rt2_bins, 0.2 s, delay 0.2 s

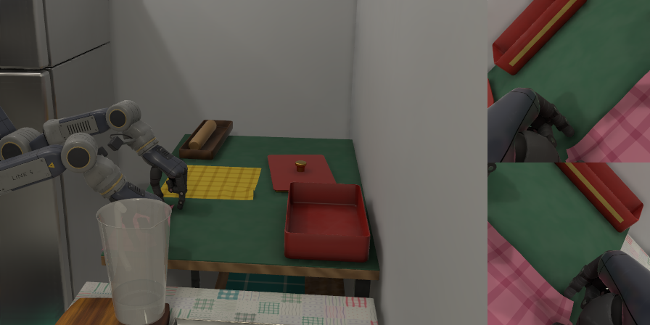R 681 -96 17, 3 1 -100, 97 24 3, 19, tips 15 24 125, 15 71 126, 6 44 71, -10 40 64, -21 39 57. L 688 109 17, 3 -1 -100, -98 20 -3, 18, tips 15 -24 125, 15 -70 127, 6 -43 70, -10 -41 62, -21 -39 57. Base. Camera 990 -1240 590, -9 94 -32, 100 9 0

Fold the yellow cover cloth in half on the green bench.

0 127 128 142 130 122 128 178 128 129 128 128 128 128 128 127 129 128 128 128 128 128 128 127 128 142 127 122 128 178 128 128 128 128 128 128 128 128 128 128 128 128 128 128 128 128 128 128
